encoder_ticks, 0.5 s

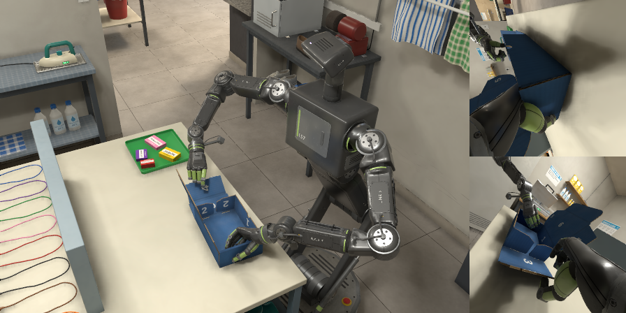R joints 44 78 -70 108 149 -27 -87, 425 -233 68, 23 41 -88, 44 76 47, 27, tips 16 17 106, 16 76 107, 6 43 74, -10 40 66, -21 39 60. L joints 54 48 -78 108 48 -29 -57, 511 89 28, 79 -7 -60, 21 96 17, 5, tips 15 -33 124, 21 -54 125, 4 -52 124, -12 -50 122, -27 -52 109. Torso joints 458. Base. Camera 1084 892 1180, -47 -65 -60, -81 59 0
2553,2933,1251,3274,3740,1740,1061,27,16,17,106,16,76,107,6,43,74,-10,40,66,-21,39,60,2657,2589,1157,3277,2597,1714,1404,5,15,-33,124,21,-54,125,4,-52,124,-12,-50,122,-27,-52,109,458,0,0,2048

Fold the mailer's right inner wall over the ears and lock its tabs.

2670,2877,1206,3358,3570,1832,1304,27,17,18,106,16,76,108,6,43,74,-10,40,65,-21,39,60,2629,2584,1169,3276,2541,1718,1425,0,16,-46,119,20,-48,123,4,-51,123,-12,-49,121,-28,-52,109,457,0,0,2048
